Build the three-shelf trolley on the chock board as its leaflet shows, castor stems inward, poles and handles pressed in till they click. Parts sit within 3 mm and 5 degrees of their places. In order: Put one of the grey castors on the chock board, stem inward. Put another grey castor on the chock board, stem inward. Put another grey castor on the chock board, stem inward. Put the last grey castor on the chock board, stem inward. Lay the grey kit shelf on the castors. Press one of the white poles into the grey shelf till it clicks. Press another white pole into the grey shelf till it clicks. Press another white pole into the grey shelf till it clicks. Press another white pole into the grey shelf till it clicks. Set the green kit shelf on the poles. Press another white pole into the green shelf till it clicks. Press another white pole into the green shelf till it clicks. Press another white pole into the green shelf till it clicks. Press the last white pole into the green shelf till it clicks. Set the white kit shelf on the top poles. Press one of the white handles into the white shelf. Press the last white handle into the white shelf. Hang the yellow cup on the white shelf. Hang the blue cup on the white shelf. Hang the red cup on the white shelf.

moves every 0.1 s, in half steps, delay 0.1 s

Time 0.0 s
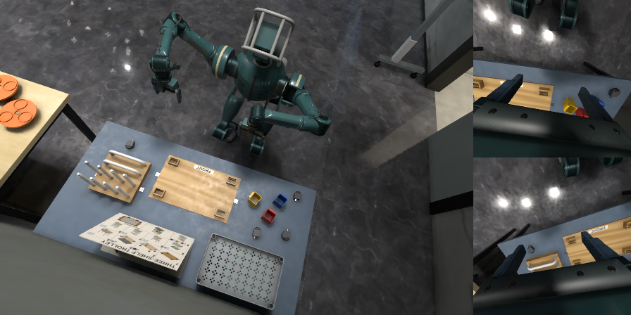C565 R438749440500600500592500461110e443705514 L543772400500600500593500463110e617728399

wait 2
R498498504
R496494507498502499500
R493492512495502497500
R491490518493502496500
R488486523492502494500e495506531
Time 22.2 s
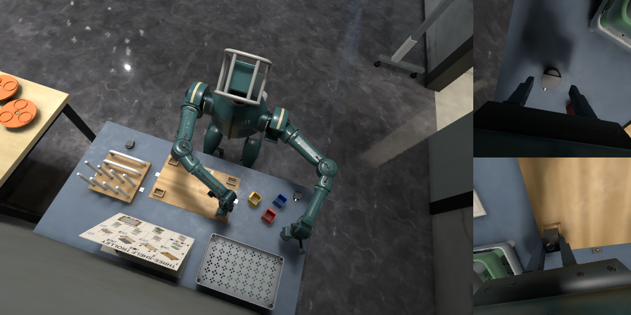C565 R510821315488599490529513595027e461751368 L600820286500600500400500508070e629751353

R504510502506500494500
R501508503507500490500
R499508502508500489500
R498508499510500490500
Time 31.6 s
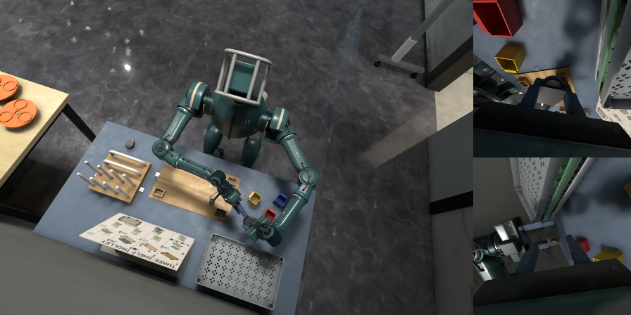C565 R537792304559550437467586538055e439768375 L543799298466586539426501433043e603747339

R527526471498500499500
R520518479
R512508490
R504502497
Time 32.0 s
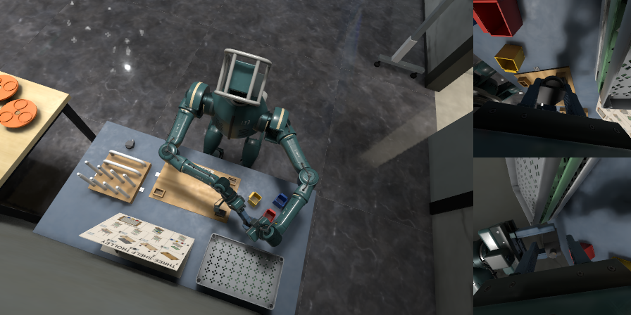C565 R542796299559550436467587538055e445770373 L544799298466586539426501433043e603747339

hold
hold
R500500500500500500460
R500500500500500500460
R500500500500500500460
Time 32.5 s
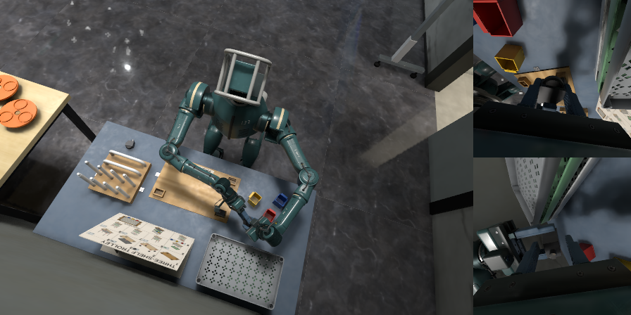C565 R542796299559550436468587538042e445770373 L543799298466586539426501433043e603747339

R500500500500500500460
R500500500500500500466
hold
hold
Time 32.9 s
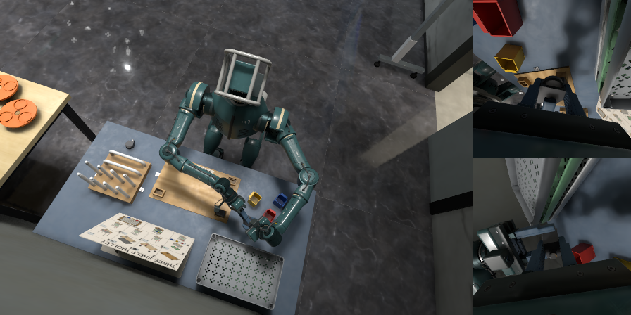C565 R542796299559550436468587538027e445770373 L543799298466586539426501433043e603747339

hold
L500500500500500500521
hold
hold
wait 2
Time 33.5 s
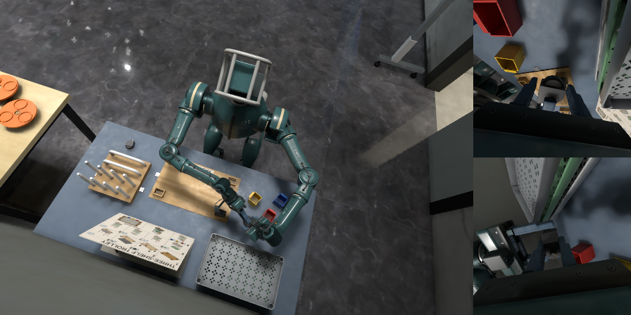C565 R542796299559550436468587538027e445770373 L543799298466586539426501433064e603747339

hold
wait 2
R496506503 L502492496
R491520509 L508478489
R480530516503500499500 L513464484
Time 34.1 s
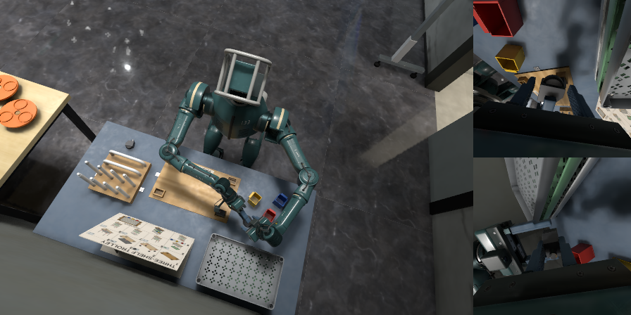C565 R541798300559550436467587538027e444772374 L544796297466586539426501433064e603747339

R468532522507502499500 L516456483499502502500
R445528527515506501500 L506456494496506507500
R414522534528510503500 L487466511491512513500
R391512539537516504500 L464476538484522521500
